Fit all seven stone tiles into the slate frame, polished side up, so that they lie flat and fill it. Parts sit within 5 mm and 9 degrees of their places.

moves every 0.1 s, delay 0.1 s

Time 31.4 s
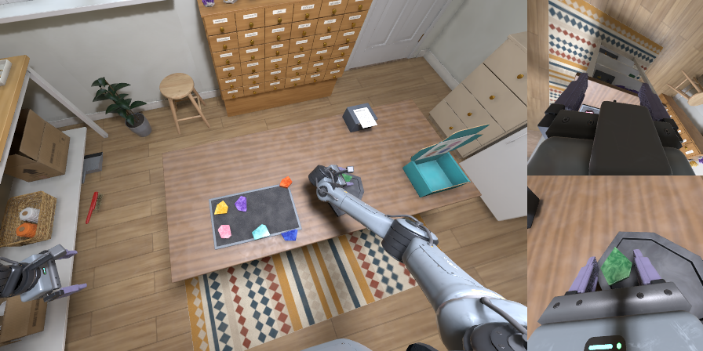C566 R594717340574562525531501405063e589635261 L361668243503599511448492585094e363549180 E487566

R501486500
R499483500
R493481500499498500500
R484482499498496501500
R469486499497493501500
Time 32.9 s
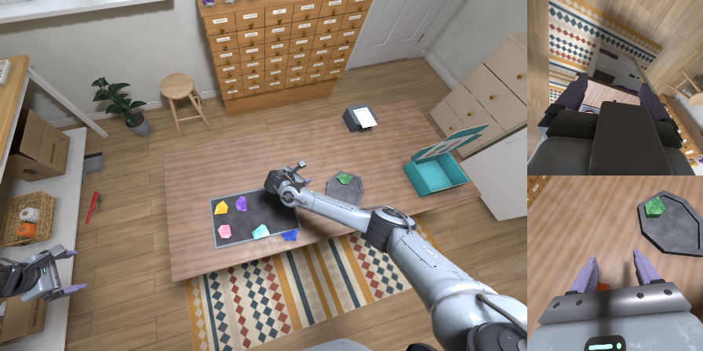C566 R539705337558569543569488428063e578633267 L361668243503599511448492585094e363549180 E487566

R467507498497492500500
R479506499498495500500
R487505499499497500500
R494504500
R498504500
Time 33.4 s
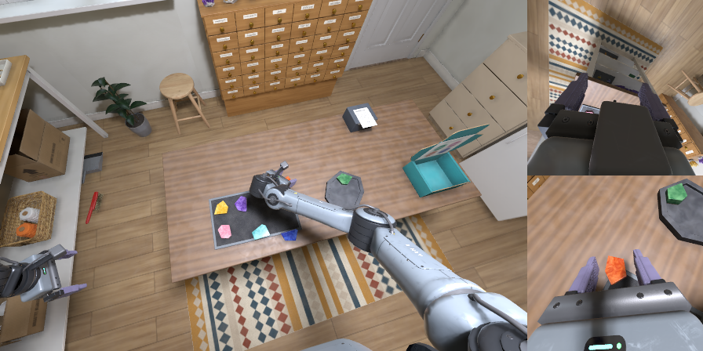C566 R525708336553570547576485437063e567634268 L361668243503599511448492585094e363549180 E487566

R500503500
R501502500
hold
hold
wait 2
R500504500
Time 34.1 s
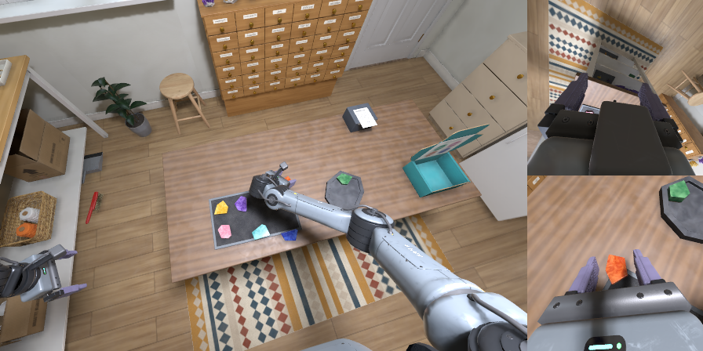C566 R525710337553571547576485437063e566634268 L361668243503599511448492585094e363549180 E487566

R500508500
R500512499500499500500
R500513499e492504495
R500511499
R500509500
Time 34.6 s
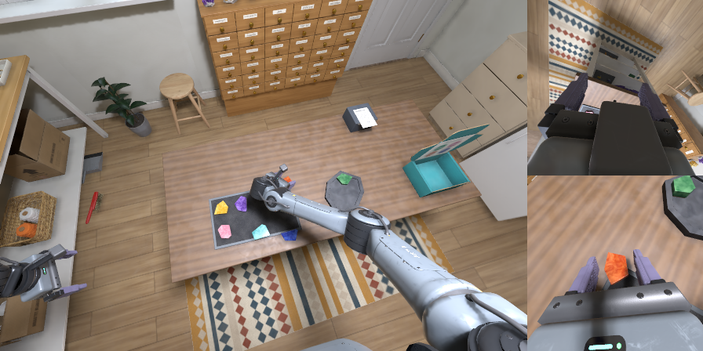C566 R525714337553571547576485437063e563635266 L361668243503599511448492585094e363549180 E487566

R500506501
hold
R500501500
R501501500500500500471
R500500500
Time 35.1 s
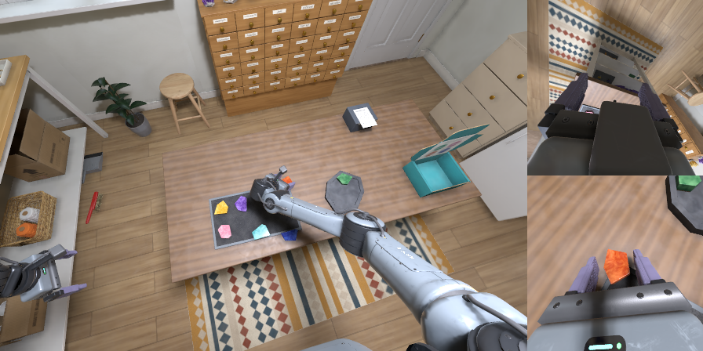C566 R525717336553571547576485437063e561636265 L361668243503599511448492585094e363549180 E487566

hold
hold
hold
hold
hold
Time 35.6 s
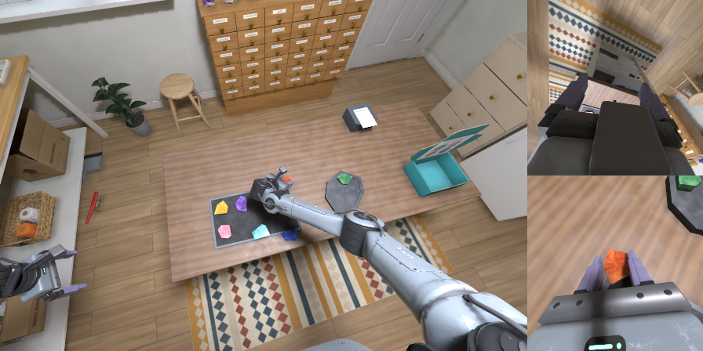C566 R525717336553571547576485437044e561636265 L361668243503599511448492585094e363549180 E487566

hold
R500496500
R500491500
R501486501
R501483500
R507481500
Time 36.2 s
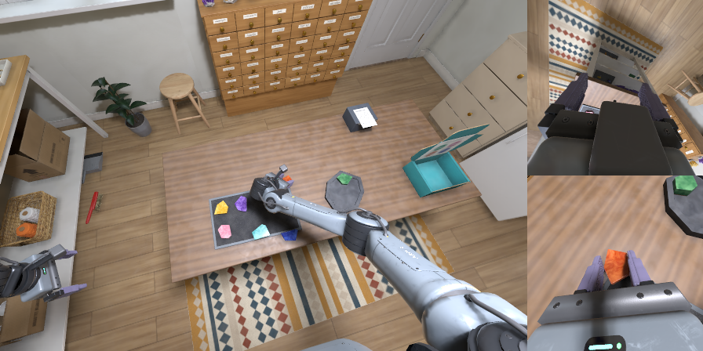C566 R525713336553571547576485437044e564635266 L361668243503599511448492585094e363549180 E487566

R516481499501499500500
R532486498503498501500
R545492497505497501500
R551497496505496501500
R550499496505496501500
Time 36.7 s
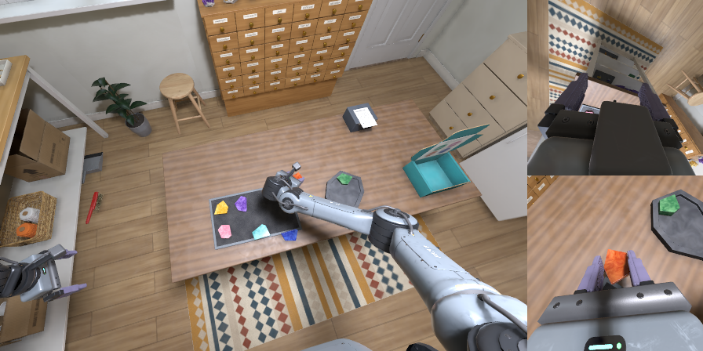C566 R538705336550569552578489439044e583632267 L361668243503599511448492585094e363549180 E487566

R550500496504496501500
R550500497504496501500
R550501497505497501500e539483488
R549503496505497502500
R541508496504497501500
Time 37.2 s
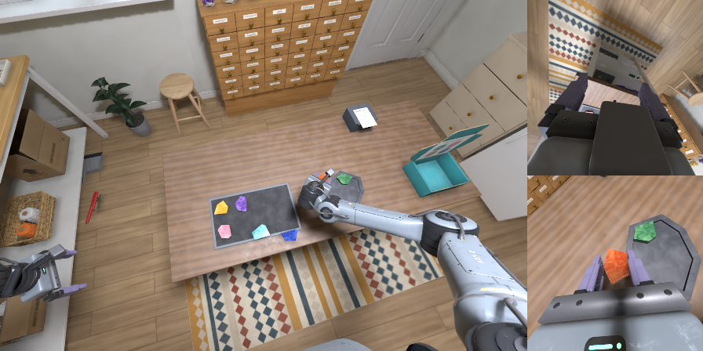C566 R566705334545565561583496444044e608624262 L361668243503599511448492585094e363549180 E487566

R533510498503498501500
R521509499502498501500
R512507499
R506506500
R501506500
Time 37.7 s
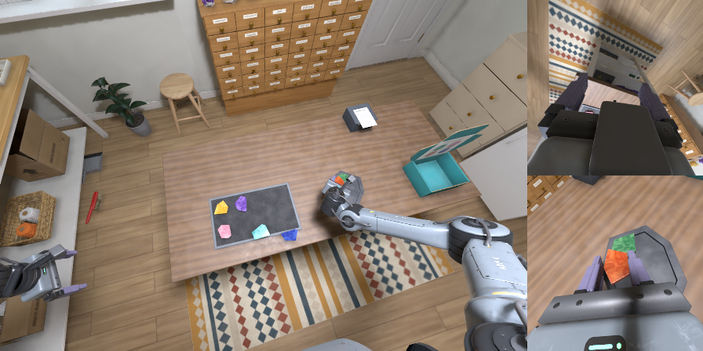C566 R581710333541563566585500448044e617619258 L361668243503599511448492585094e363549180 E487566

R499505500
R500504500
hold
R500501500
hold
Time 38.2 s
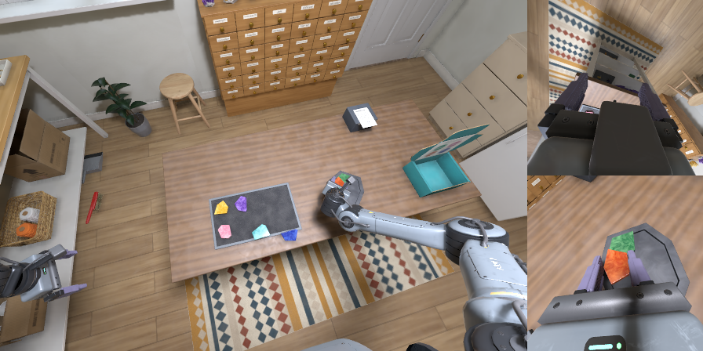C566 R582712333541563566585500448044e616621258 L361668243503599511448492585094e363549180 E487566

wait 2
R499501500
R499502499501500500500
R499503499
R500504500
R500505501
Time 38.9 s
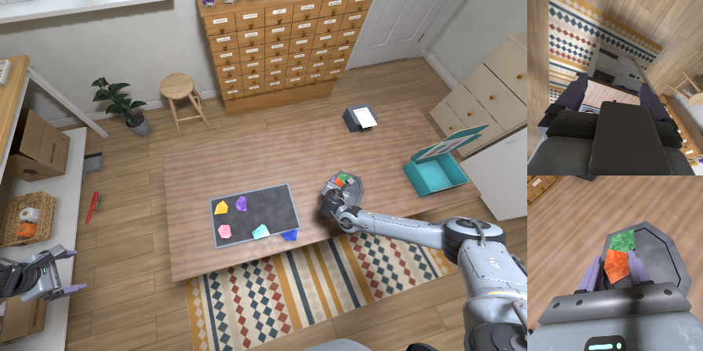C566 R581713332541563567585500448044e615621258 L361668243503599511448492585094e363549180 E487566

R500505500
R500505499
R500504500
R499503502
R499502503500501500500
